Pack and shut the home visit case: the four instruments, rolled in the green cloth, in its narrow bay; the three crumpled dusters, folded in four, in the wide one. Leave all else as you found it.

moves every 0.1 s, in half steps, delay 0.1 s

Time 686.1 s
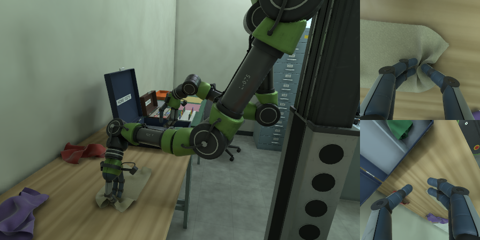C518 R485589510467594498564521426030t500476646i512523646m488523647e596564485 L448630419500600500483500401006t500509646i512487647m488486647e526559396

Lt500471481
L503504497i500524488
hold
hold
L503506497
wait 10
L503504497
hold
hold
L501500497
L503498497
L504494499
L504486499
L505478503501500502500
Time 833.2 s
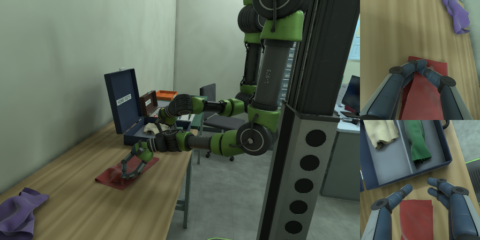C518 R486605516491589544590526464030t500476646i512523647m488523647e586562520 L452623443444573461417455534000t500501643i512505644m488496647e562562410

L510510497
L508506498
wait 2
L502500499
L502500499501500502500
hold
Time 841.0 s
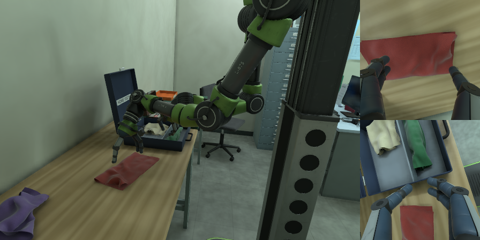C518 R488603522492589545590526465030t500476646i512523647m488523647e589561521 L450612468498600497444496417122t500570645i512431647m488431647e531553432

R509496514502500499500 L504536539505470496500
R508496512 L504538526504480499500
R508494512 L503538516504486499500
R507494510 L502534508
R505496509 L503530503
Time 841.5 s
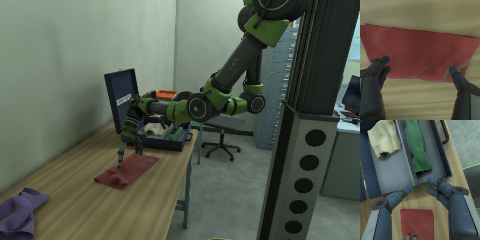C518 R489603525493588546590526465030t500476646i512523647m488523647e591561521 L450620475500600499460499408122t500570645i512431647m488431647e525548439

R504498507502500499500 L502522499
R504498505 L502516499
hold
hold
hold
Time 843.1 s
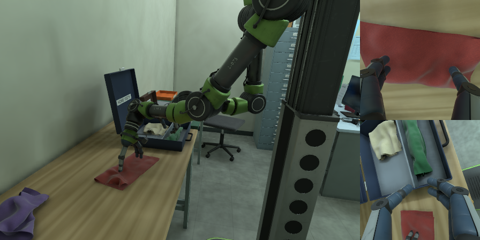C518 R490602527493588547590526465030t500476646i512523647m488523647e592561521 L450624475500600500460500408122t500570645i512431647m488431647e523547440

L502508499
L502510499
L502512499502500499500
L502514499
L501512497
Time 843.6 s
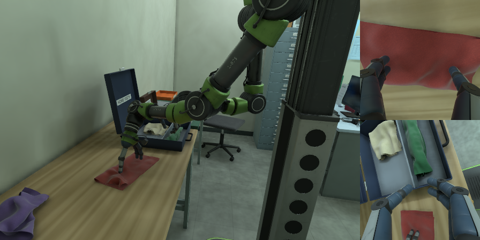C518 R490602527493588547590526465030t500476646i512523647m488523647e592561521 L450626475500600500460500408122t500570645i512431647m488431647e523547440

L502510499
hold
hold
hold
hold
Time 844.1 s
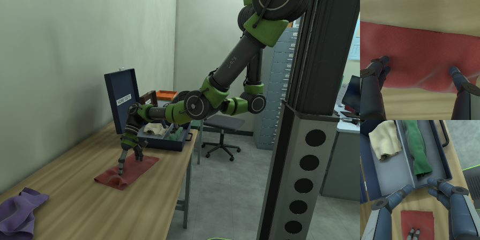C518 R490602527493588547590526465030t500476646i512523647m488523647e592561521 L450628475501600501460501408122t500570645i512431647m488431647e522546440

hold
L501500497
L501502497
hold
L502504499
hold
L502504499
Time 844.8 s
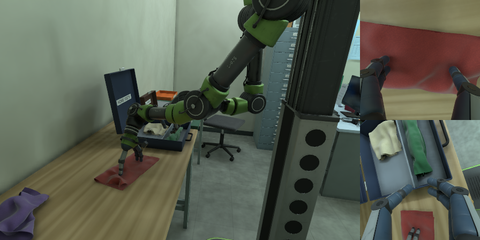C518 R490602527493588547590526465030t500476646i512523647m488523647e592561521 L450629475501600501460501408122t500570645i512431647m488431647e522546440

L502504499
hold
hold
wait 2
L501500497500502500500
L502502499500506500500
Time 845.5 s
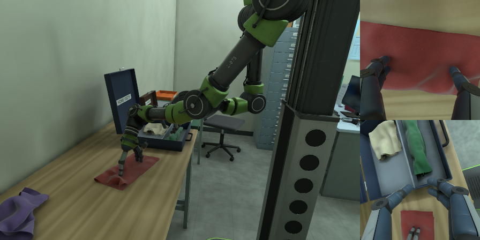C518 R490602527493588547590526465030t500476646i512523647m488523647e592561521 L450630475501600501460501408122t500570645i512431647m488431647e522546441

L504504499500514500500
L506504500500520500500
L506504500500526500500
L508504499500530500500
L508502499502534499500
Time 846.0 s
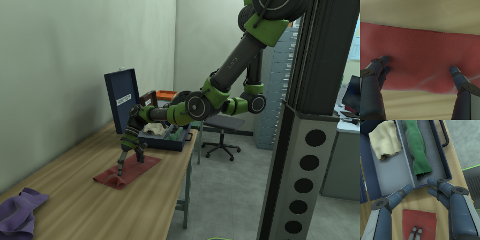C518 R490602527493588547590526465030t500476646i512523647m488523647e592561521 L451630475501600500450500413123t500571645i512431646m488431647e523547440

L508502499502534499500t500499501
L508504499500534500500t500498501m500501500
L508504499501534502500
L508502499500536500500
L508504499502536499500t500497501
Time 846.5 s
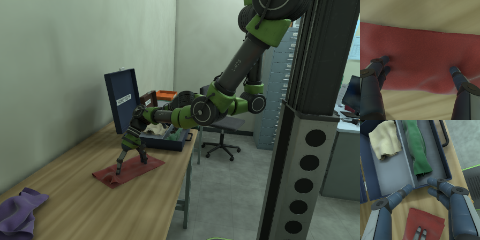C518 R490602527493588547590526465030t500476646i512523647m488523647e592561521 L452630475500600500432500427123t500571645i512431646m488431647e528550437

L508504499502536499500
L508504499502534499500
L510504499500534500500
L508504499500534500500
L508502499500536500500
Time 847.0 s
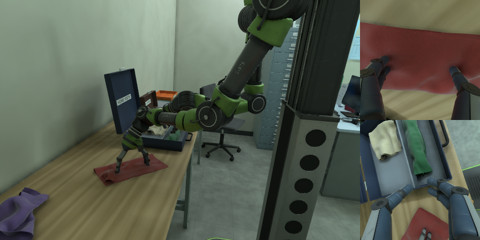C518 R490602527493588547590526465030t500476646i512523647m488523647e592561521 L453630476500600500417500445122t500571645i512431646m488431646e532553433

L508504499502536499500t500497500
L510504499502536499500
L508504499502534499500
L510504499500534500500t500498501
L508504499500534500500t500499501
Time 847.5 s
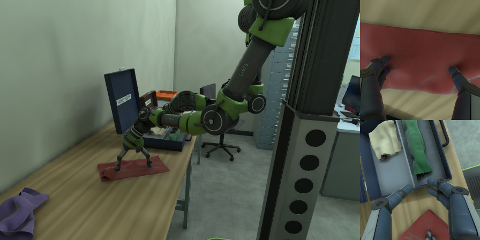C518 R490602527493588547590526465030t500476646i512523647m488523647e592561521 L454630476500600500406501466121t500569645i512431646m488431646e536555430

R502500499 L508504499500536500500i500501501
L508504499500536500500
L510504499500536500500
L510504499499534498500t500499501
L510504499499534498500
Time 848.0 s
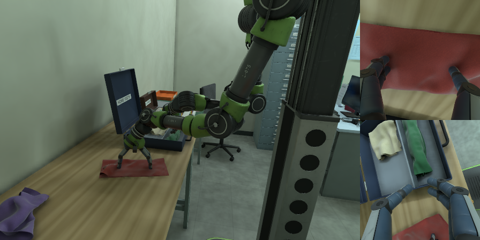C518 R490602527493588547590526465030t500476646i512523647m488523647e592561521 L455630476500600500401500490121t500569646i512431647m488431646e539557427

L508504499502534499500i500501500
L508504499502532499500
L508504498502528499500
L506504498500522500500
L506504498500516500500
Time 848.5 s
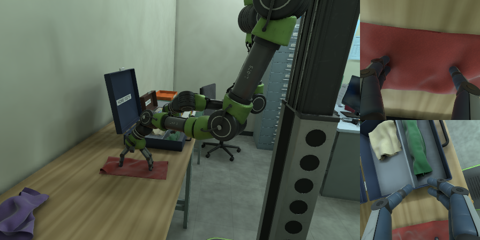C518 R490602527493588547590526465030t500476646i512523647m488523647e592561521 L456630476500600500401500511122t500571646i512431647m488431646e542558425

L504504499499510498500t500498500
hold
L504504499
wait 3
R499500496 L504502499m500500501
R498500494498498501500 L503500497
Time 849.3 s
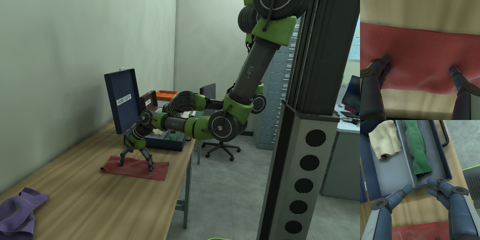C518 R490602527493588547590526465030t500476646i512523647m488523647e592561521 L456630476501600500401501516122t500570645i512431647m488431646e542558424

R494502489496498499500 L503494497502500499500
R491502486494496500500 L503490497
R492500488
R495500491 Lt500500501m500500499
Lt500501500
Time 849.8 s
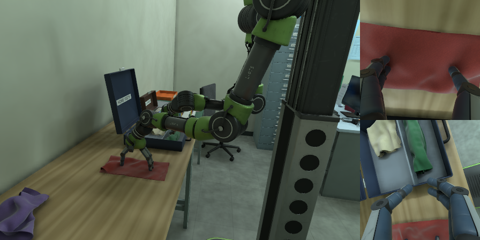C518 R488603525492589544591525466030t500476646i512523647m488523647e591561521 L456629476501600501401501516120t500569646i512431647m488431647e543558424

hold
hold
R494500489496496499500t500496500i500504500m500504500 L501492497t500497500i500504500m500504500
R485504480491494499500t500488500i500513500m500513500 L501484496503500501500t500489500i500512500m500512500
R473508469485492499500t500485500i500515500m500515500 L499480492504500501500t500489500m500512500
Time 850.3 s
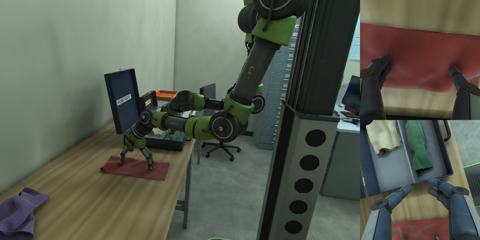C518 R488603524492590543591524466033t500474646i512524647m488524647e590561521 L456628476501600501401501516117t500568646i512434647m488433647e543558423

R465512461480490498500 L499480490t500490500i500511500m500512500
R456516453478488497500t500494500 L498482486504500501500t500490500i500511500m500512500
R448518449473486496500 L497484484504500499500t500489500i500511500m500512500
R445522444473486496500 L496486482506498498500t500490500i500511500m500512500
R442522443472486496500 L496486482t500490500i500511500m500512500
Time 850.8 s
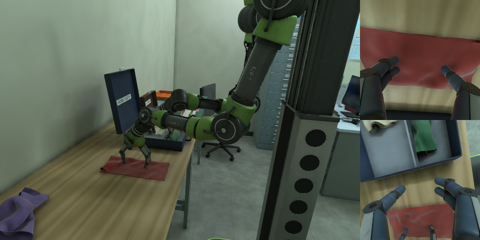C518 R479606515492595529594517470059t500461646i512538647m488538647e584562519 L456625474501600504401500516082t500551646i512451647m488452647e544559422

R444522442471486495500 L496486482504498501500t500490500i500505500m500505500
R444524442471486495500 L496486482504498501500t500496500i500505500m500505500
R446526442470488493500 L496490482506500498500t500496500i500504500
R447528439473488494500 L496492480t500498499i500503500m500503500
R449530439472490492500 L496494480505500496500t500489498i500508499m500509499
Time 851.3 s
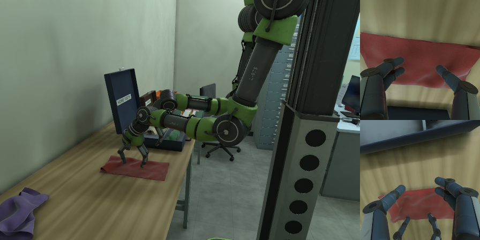C518 R466612502495600508597507477060t500461646i512538647m488538647e570561515 L454622470502600508401501515063t500541646i512461647m488461647e545559419

R453532439474490491500 L496496480503500497500t500497500i500503500m500503500
R460532446477492493500 L495498483503500497500t500501500i500501500m500499500
R466532452479492494500 L495502485503500497500t500504500i500498500
R474532464484494495500 L497506490t500502500i500498500
R482530476 L499510492
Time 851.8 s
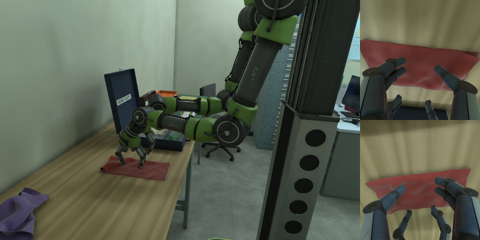C518 R458618491500600493598499482060t500461646i512538647m488538647e561559513 L453622467504599510401502515058t500539645i512463647m488463646e545559419

R491528486 L501514496
R498528492 L503518497
R501526496498500501500 L502518499
R501522497 L503516501
R502516499 L503512501
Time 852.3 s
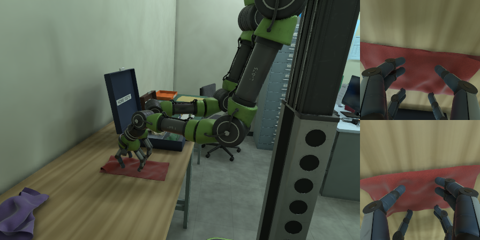C518 R457625489501599490599497483060t500461646i512538647m488538647e557558512 L453626466504599510401503515059t500539645i512462647m488462646e545559418

R500510500 L503508501
L502504499
R502502499
hold
hold
hold
